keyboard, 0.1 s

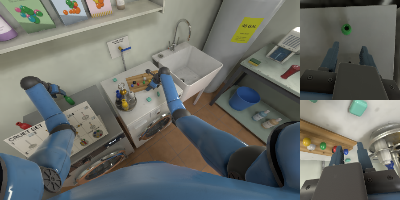R -13 692 592, -47 87 17, -35 0 -94, 33. L -628 623 470, -15 91 38, 93 0 37, 48. Base. Camera 813, 0 83 56, 100 0 0

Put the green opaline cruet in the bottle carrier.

L> a5 f4 w5
